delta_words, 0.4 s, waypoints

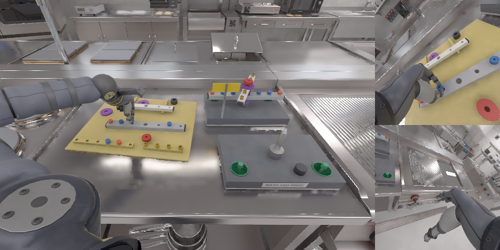R 516 152 3, 0 100 0, 66 0 75, 96, tips 15 -12 123, 21 106 124, 4 106 125, -13 107 122, -28 104 102. L -228 449 587, 0 100 0, -2 0 -100, 3, tips 16 -34 124, 16 -60 125, 7 -45 63, -10 -42 56, -22 -42 51. Base. Head 41 39. Camera 502, 0 64 77, 100 0 0

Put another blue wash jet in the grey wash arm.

R right 0 L down 6 near 2 close 3t501489497i501512496m500500500r500500500l501500500 B500500500
